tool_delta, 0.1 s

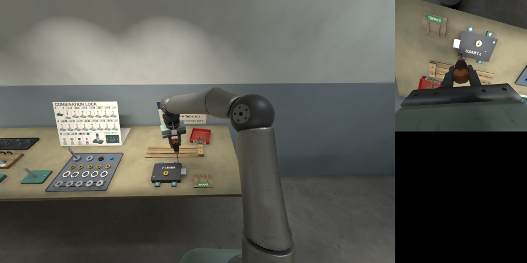R -113 540 528, 1 100 -2, -95 1 -32, 31. Camera 749, 0 65 76, 100 0 0

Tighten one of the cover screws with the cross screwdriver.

R500499505499500560491
